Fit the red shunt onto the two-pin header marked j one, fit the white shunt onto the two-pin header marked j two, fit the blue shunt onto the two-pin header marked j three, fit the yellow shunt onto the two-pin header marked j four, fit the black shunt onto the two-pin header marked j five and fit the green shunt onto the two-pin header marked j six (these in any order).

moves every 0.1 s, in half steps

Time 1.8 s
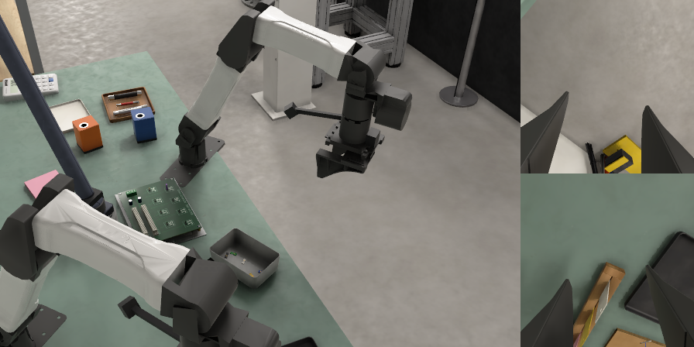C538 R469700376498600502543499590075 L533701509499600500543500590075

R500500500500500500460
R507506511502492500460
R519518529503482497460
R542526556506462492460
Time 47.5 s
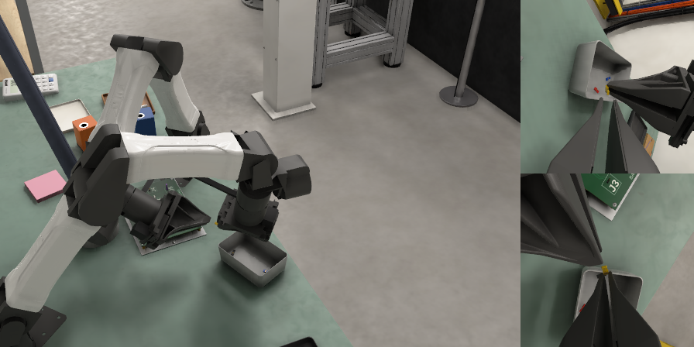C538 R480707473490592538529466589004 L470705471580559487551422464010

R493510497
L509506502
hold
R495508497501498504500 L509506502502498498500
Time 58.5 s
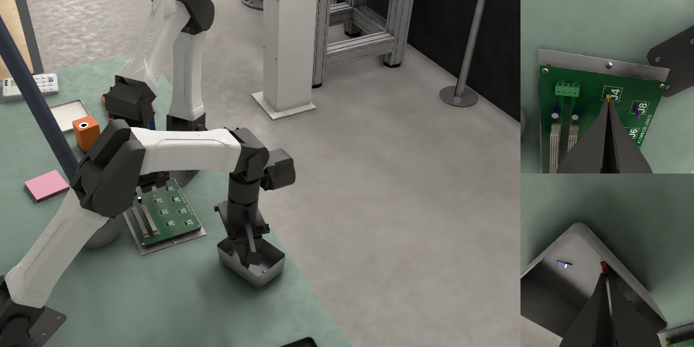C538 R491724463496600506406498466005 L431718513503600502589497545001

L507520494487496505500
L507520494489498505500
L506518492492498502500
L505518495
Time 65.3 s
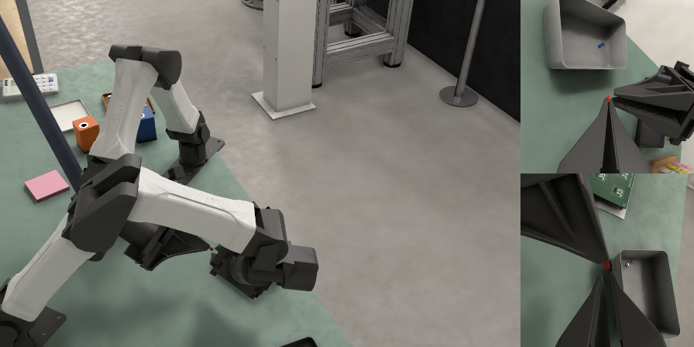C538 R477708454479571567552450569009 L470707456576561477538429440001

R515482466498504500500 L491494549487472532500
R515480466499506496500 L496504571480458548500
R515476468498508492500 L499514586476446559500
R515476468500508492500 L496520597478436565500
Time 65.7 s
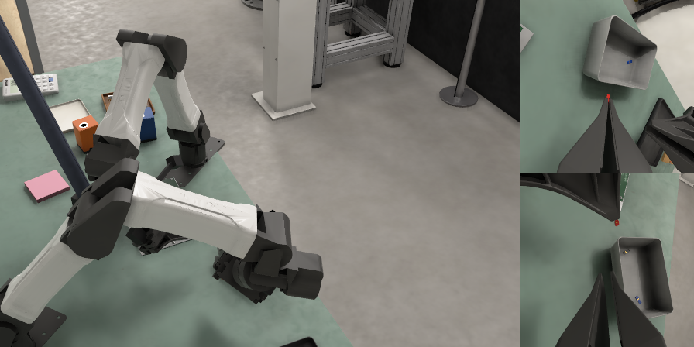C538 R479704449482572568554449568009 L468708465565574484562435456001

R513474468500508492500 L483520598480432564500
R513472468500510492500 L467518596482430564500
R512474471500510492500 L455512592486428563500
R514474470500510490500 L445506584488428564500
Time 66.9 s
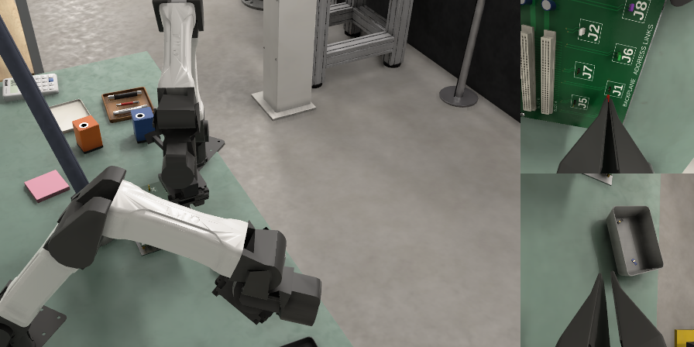C538 R484699436496572569559446560009 L451716494494600492589509546001

hold
hold
L500504500502500500500
L500506500504504501500
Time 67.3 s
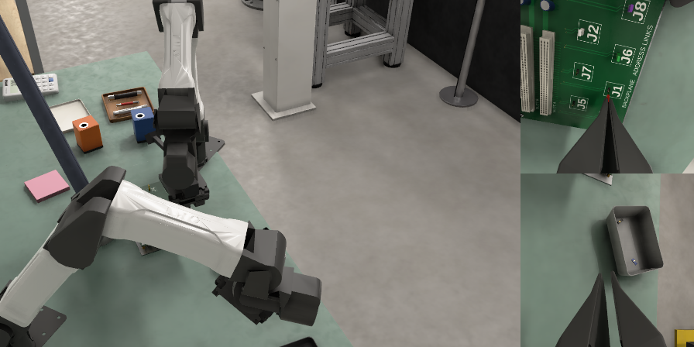C538 R484699436496572569559446560009 L451716494494600493588508546001

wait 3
L499498496498498500500
hold
hold
L499496496497500495500
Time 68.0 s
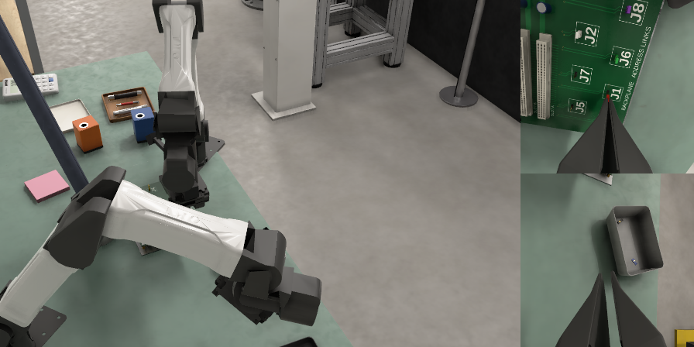C538 R484699436496572569559446560009 L451717495494600495589508545001

L497496497496500491500
L497496497496500491500
hold
L500498498
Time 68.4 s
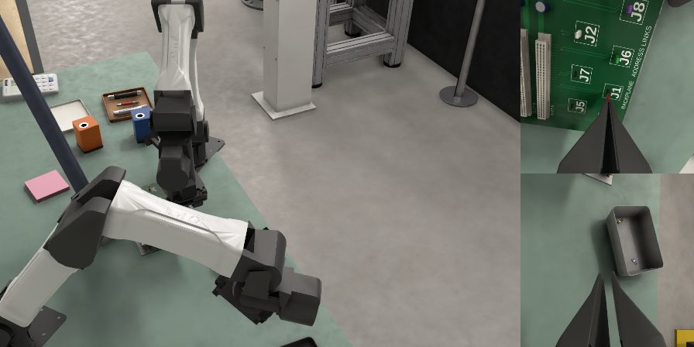C538 R484699436496572569559446560009 L451717495498600494589504545001

L500498500498500500500
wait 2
L498504500502500500500
L501508504504500499500
L503514503
L501518506504500499500
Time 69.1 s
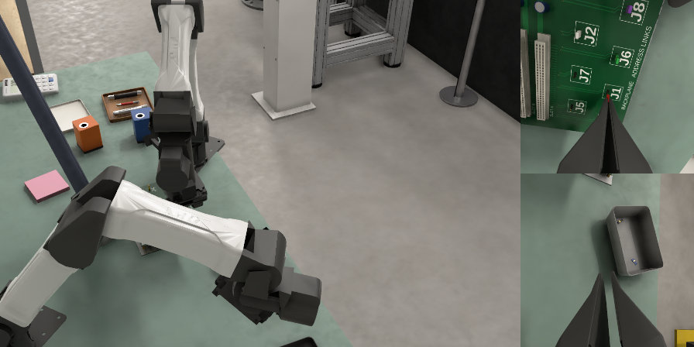C538 R484699436496572569559446560009 L451717495498600495589504545001

hold
L503514505
hold
hold
L503516503503500497500
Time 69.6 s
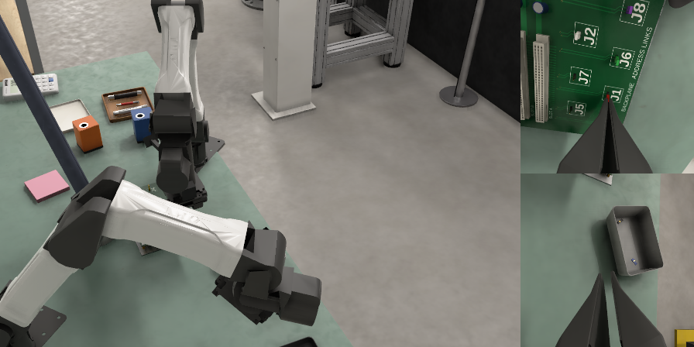C538 R484699436496572569559446560009 L451718495498600495589504545001

L503522503502498498500
L505524503500498498500
L505522503500498498500
L505522503
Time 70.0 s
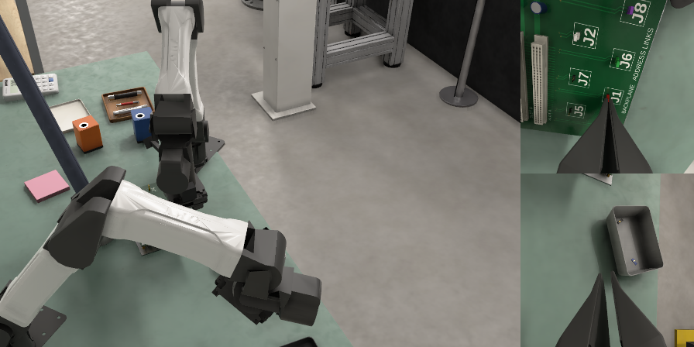C538 R484699436496572569559446560009 L451718495498600494589504546001

hold
L502512502500498498500
L500504500498498500500
L500502500
hold
hold
L500502500498498500511
L500500500500500500500
L500500500
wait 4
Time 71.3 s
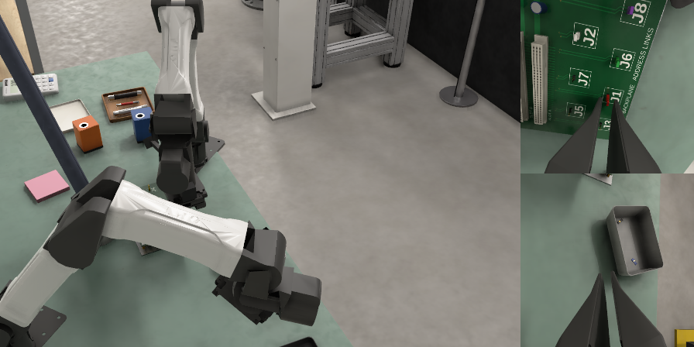C538 R484699436496572569559446560009 L451718495498600494589504545012

R502500510495486487504
R501510524490468474500
R502516543483440451500
R504518561479418433500
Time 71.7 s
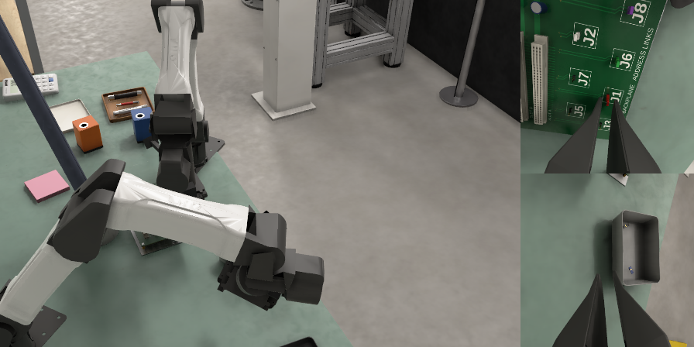C538 R483702442494578563532442575013 L451718495498600494589504545012

R507518574476404423500
R513514577476400421500
R522504579478398421500
R529494584480398421500
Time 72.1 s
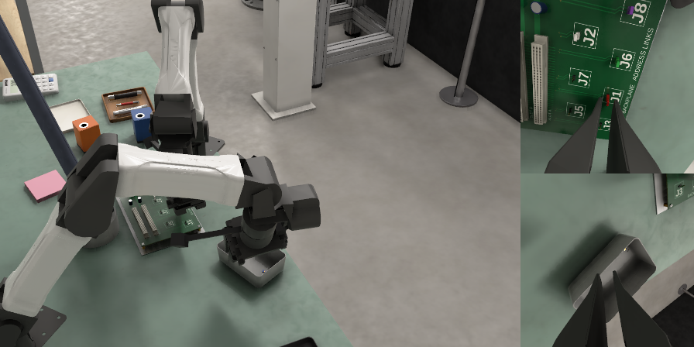C538 R485708456497588547455456578013 L451718495498600494589504545012

R533482591482398422500
R530476596483404426500
R525470583486424440500
R519470563492446457500
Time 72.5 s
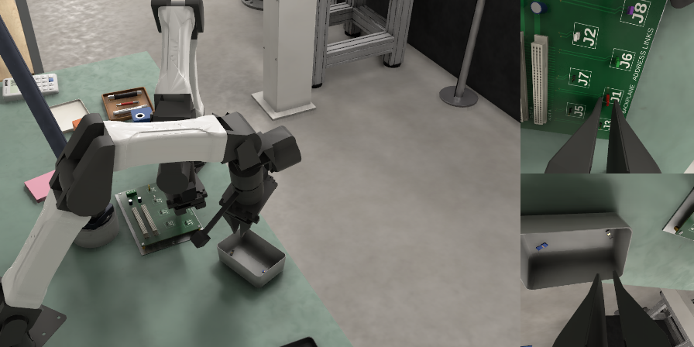C538 R489707471508592539409490541013 L451718495498600494589504545012

R513472538496468474500
R510474518
R508478508502496491500
hold
R504486501503500493500
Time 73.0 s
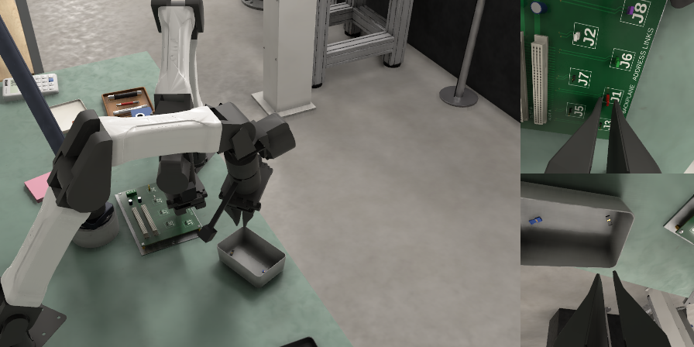C538 R490706475510591539405496533013 L451718495498600494589504545012

R497490495512504491500
R487494489524508490500
R476496485532510489500
R478500486532508489500
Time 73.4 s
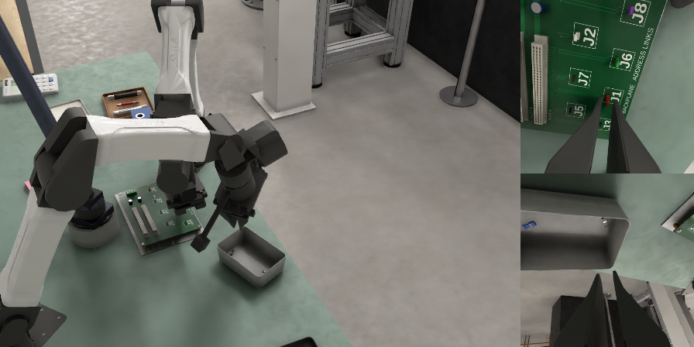C538 R488706474515587547406497535013 L451718495498600494589504545012

R485514489521506491500
R494532491
R498550492502500502500
R498558492501498504500
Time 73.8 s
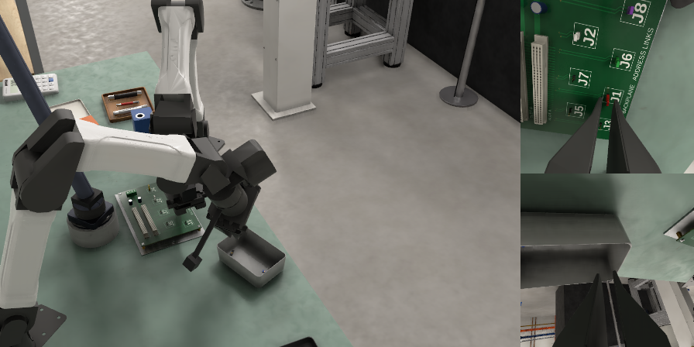C538 R486712471520581555407497538013 L451718495498600494589504545012

R496558499
R491554504
R489544507499500504500
R491536504
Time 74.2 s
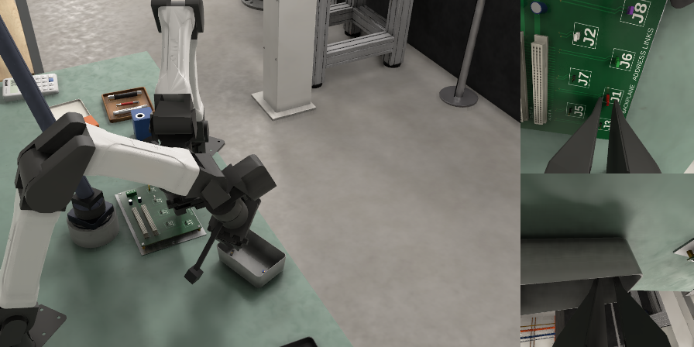C538 R486719472520581556407497537013 L451718495498600494589504545012

R491526506
hold
hold
hold
R499504494498500500500
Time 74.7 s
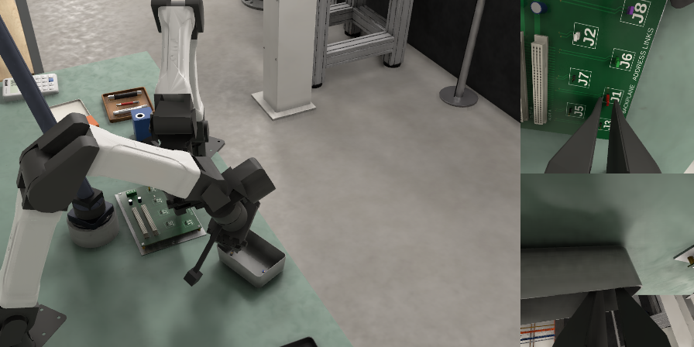C538 R486720472520581556407497537013 L451718495498600494589504545012

R499498488499502496500
R498498490
R498500492
R500506498500500500500
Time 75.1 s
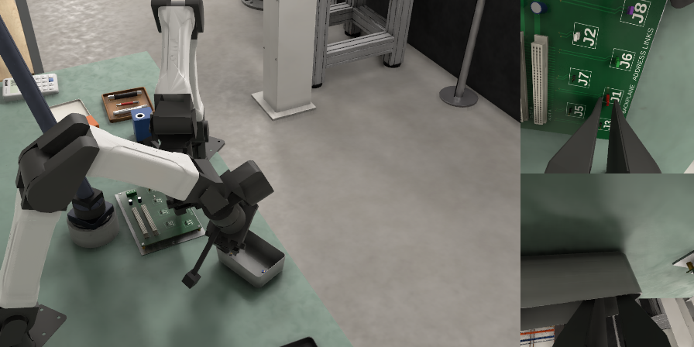C538 R485721472519581555407497537013 L451718495498600494589504545012

R498516500498500502500
R498518500
hold
R499516496498500502500
hold
R495514497
R494502491500500502500
R493488485
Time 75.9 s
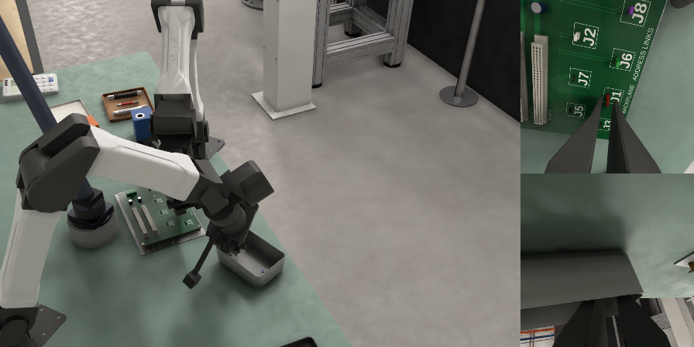C538 R485721471520581555407497537013 L451718495498600494589504545012

R491486486500498500500
hold
R498492498
R500500502
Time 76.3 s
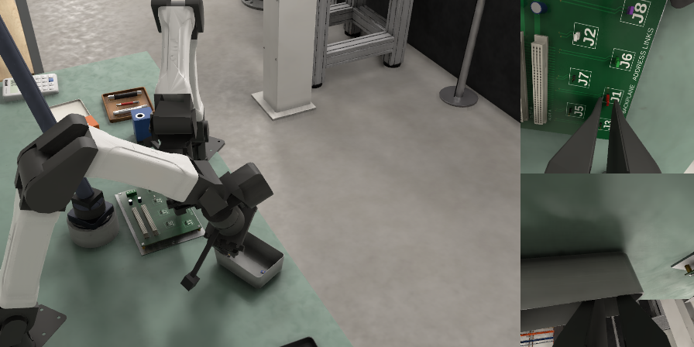C538 R484721470519581555407497537013 L451718495498600494589504545012

R500508500500500500500
R500514498
R498514498
R496514499
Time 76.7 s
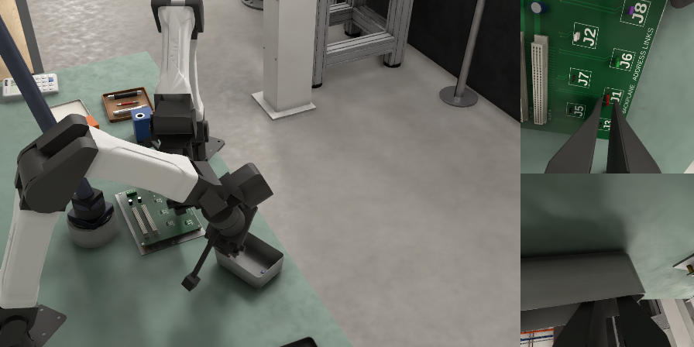C538 R485722470520581555407497537013 L451718495498600494589504545012

hold
hold
R496508499498500502497
R498504500500500502497
R500504500500500502497
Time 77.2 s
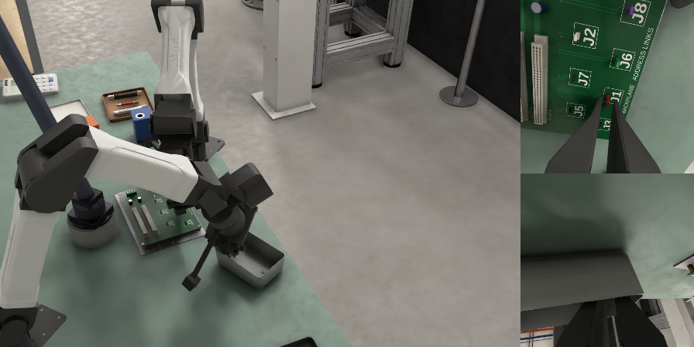C538 R485722470520581556407498537010 L451718495498600494589504545012

hold
R500504500498500500497
hold
hold
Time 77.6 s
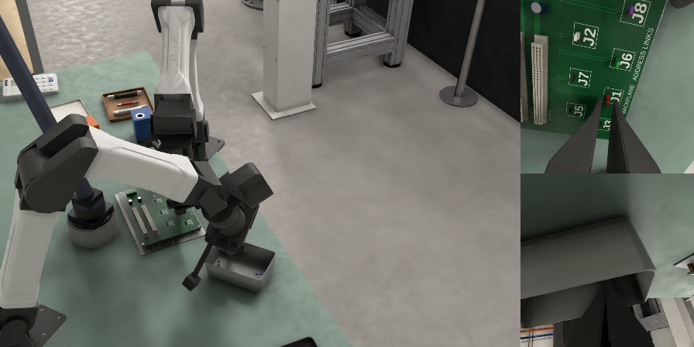C538 R485721471520581556407498536000 L451718495498600494589504545012

hold
R500502500500500500512
R502500502
hold
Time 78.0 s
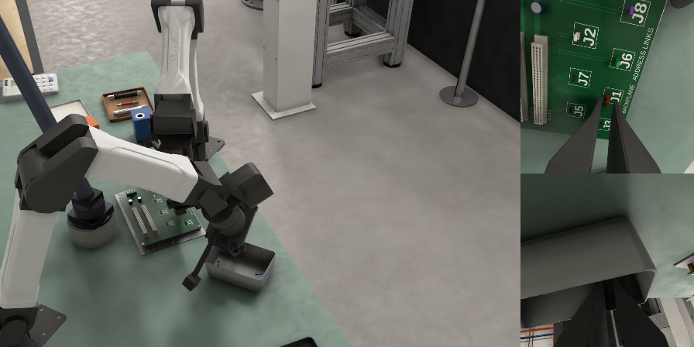C538 R485721471520581556407498536012 L451718495498600494589504545012

hold
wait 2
R503476503502500500500
R505450505502500498500
R504422507498500498500
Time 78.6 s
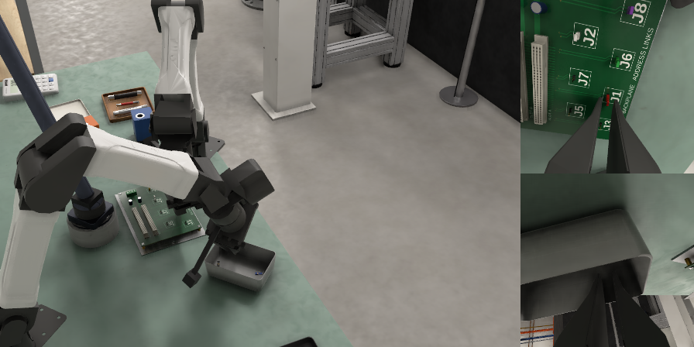C538 R485718471519581555407497536012 L451718495498600494589504545012

R506406507494502499500
R509426521483500506500
R511458530474500512500
R510490533473500514500
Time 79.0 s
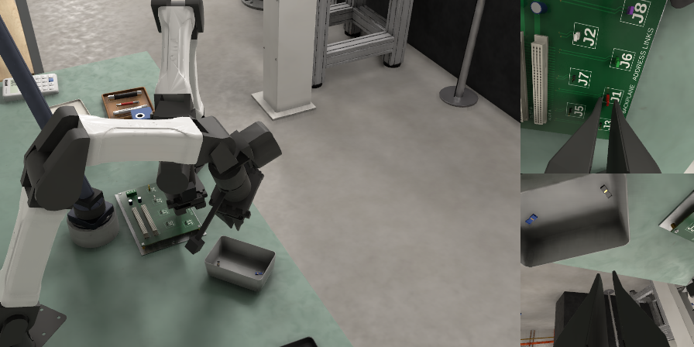C538 R487706475516587546407498537012 L451718495498600494589504545012

R501512520474500514500
R494516508
R497510503491500506500
hold
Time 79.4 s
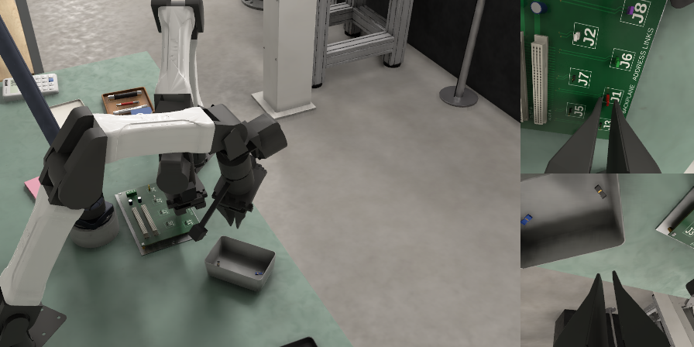C538 R486707476511592539407496537012 L451718495498600494589504545012

hold
R511492483496518501500
R520484461494540501500
R527486440491570504500
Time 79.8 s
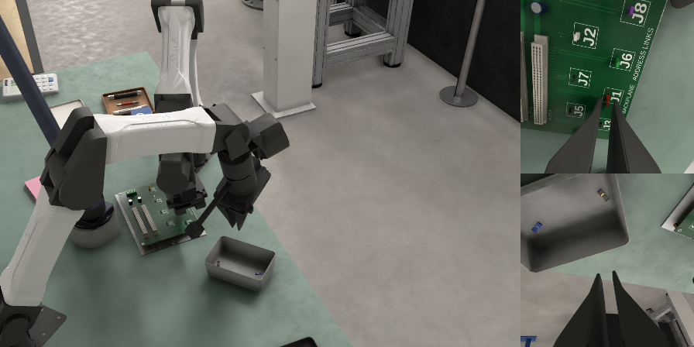C538 R488707472515593534414496550012 L451718495498600494589504545012

R537494422487594505500
R544500414484610504500
R546508416486614501500
R542518423489614498500
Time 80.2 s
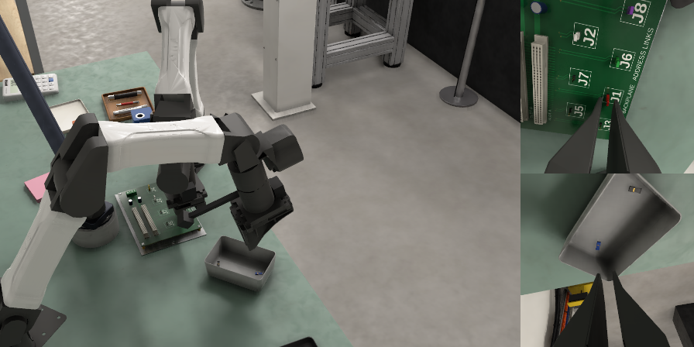C538 R496707457529595510466500594012 L451718495498600494589504545012

R533526427491612498500
R522520435496610499500
R508514447500606500500
R490498463504606501500
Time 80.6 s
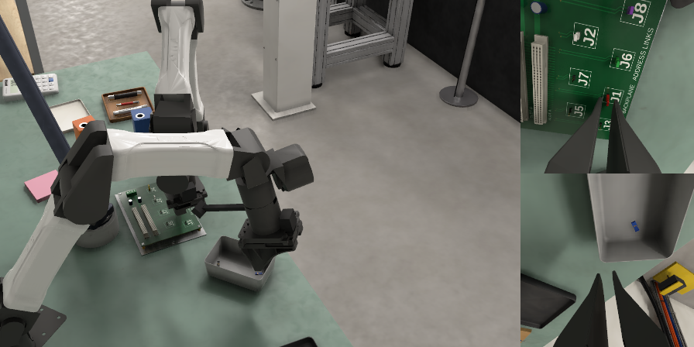C538 R498709447529595488534501594012 L451718495498600494589504545012

R476488483508602500500
R461484511511600502500
R451488536511598504500
R438506561506596509500
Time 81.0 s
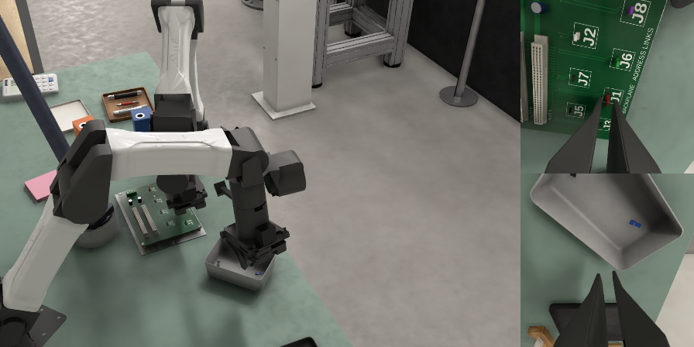C538 R491709450514597480584499554012 L451718495498600494589504545012

R431522577503590512500
R440528569499572513500
R453532548496552511500
R470528523494530510500
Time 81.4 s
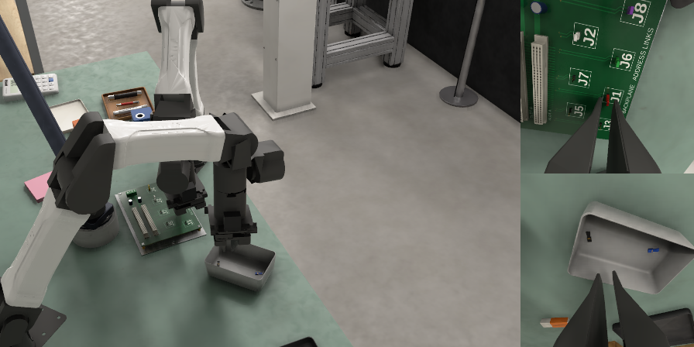C538 R482711462501597478599502514012 L451718495498600494589504545012

hold
R488516503
hold
R494512499
R494512499501498504500
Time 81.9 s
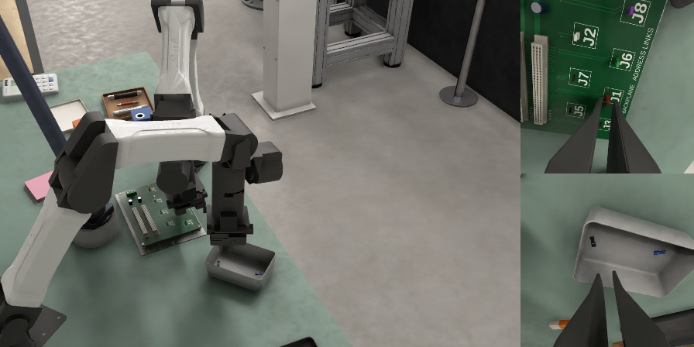C538 R481712462499597477599504511012 L451718495498600494589504545012

R490510500505492505500
R484514502508484508500
R485528499508486508500
R491542498504494507500
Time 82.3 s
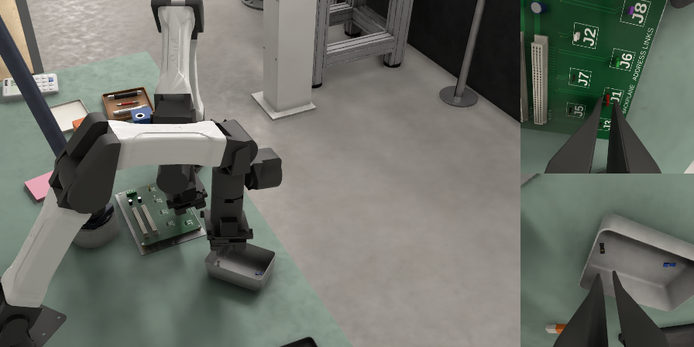C538 R479716462496598479598508518012 L451718495498600494589504545012

R494538501500498502500
R493530506502498500500
R491532504500500502500
R488530503
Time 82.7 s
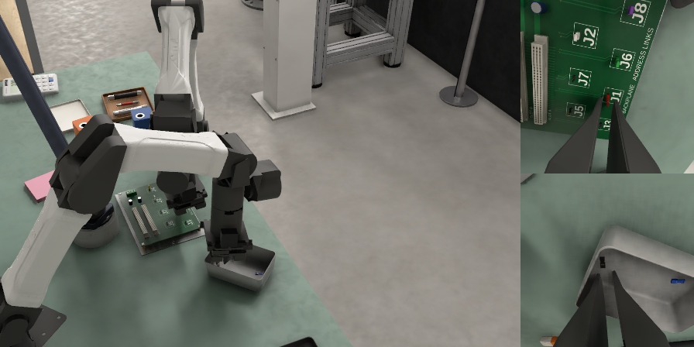C538 R478721463496598480598508519012 L451718495498600494589504545012

R493518504
hold
hold
hold
R497504503498500500500
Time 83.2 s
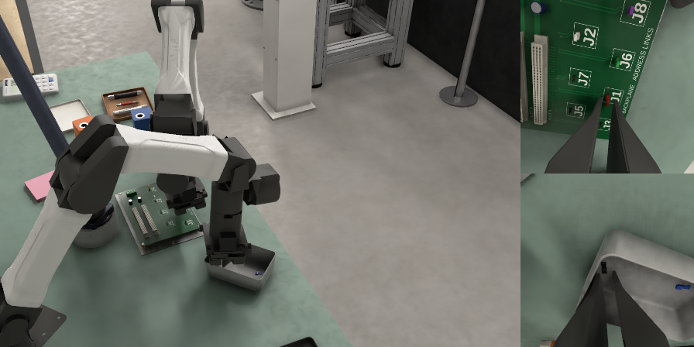C538 R478723463496598480598508519012 L451718495498600494589504545012

R498504502498500498500
R498510500
R498518498498500500500
R496518499
R496516499497500503500
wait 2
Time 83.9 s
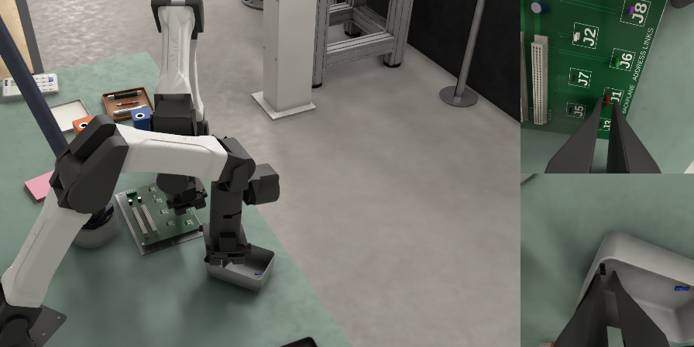C538 R478724463496598479598508519012 L451718495498600494589504545012

R500510500498500502497
R502504500500500500500
R500504500500500500497
R500504502
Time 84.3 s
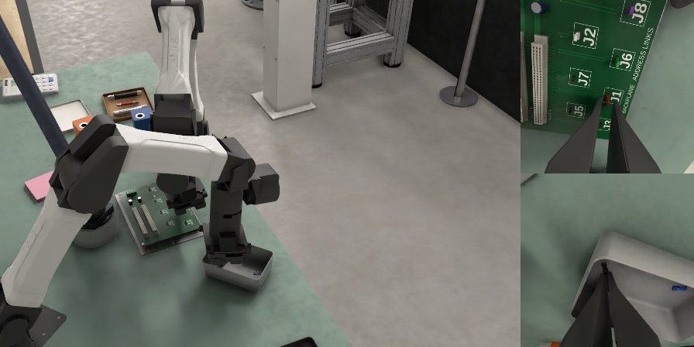C538 R478724463497598480598507519004 L451718495498600494589504545012

hold
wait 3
R504476501502500500500 L500478498498498500500
R507446503503500497500 L499458494495494503500
R511416502509504494500 L494442481486484509500
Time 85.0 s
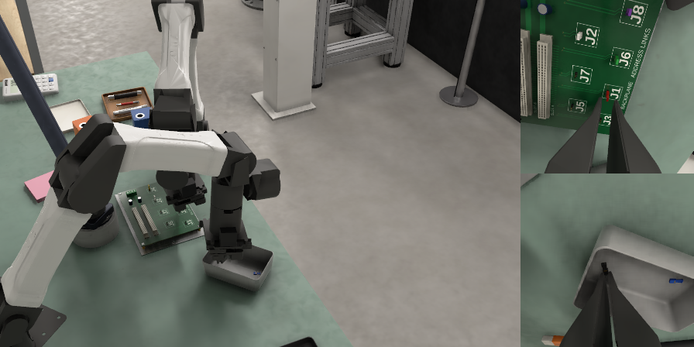C538 R478719462496598480598508519004 L451715495497600494588505547012

R514402497517512492500 L489440468479472517500
R523408491534528488500 L495448460472454523500
R531424485549540483500 L504456456469440526500
R527440482562542482500 L521456448463430527500
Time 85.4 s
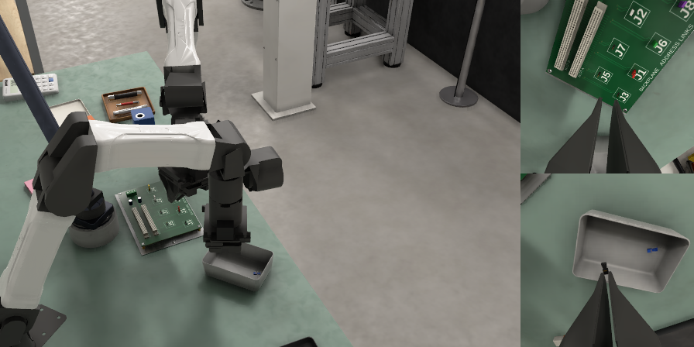C538 R483706461502600503600498501004 L451706487489596474568526568012

R511450485566536485500 L535452445464426529500
R489456498566524485500 L548442440462428529500
R470456513564512485500 L554434432457430528500
R443462521562498486500 L558434431458438524500
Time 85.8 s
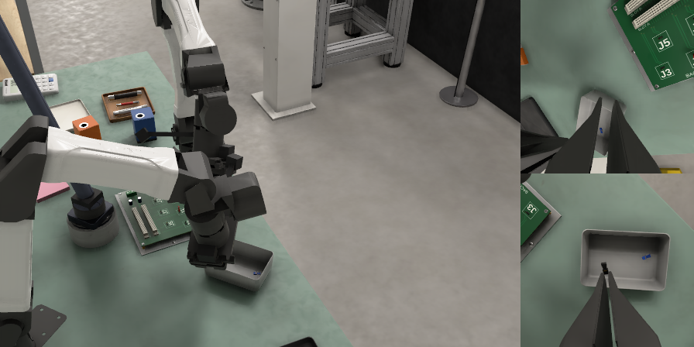C538 R481699461513590542599492486004 L460695475492584446526554580012

R424472528558486485500 L554444439464452521500
R421484524546482487500 L539470454477468516500
R434492515531484493500 L520494471488484509500
R461496507518490496500 L507508484
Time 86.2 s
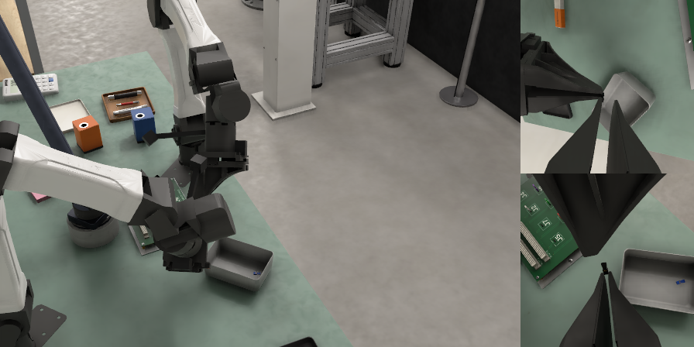C538 R468696465513575565599490492004 L466689468497575434508566575012

hold
hold
R496494499
R494494501
R492490508506496499500 L494506499502504498500
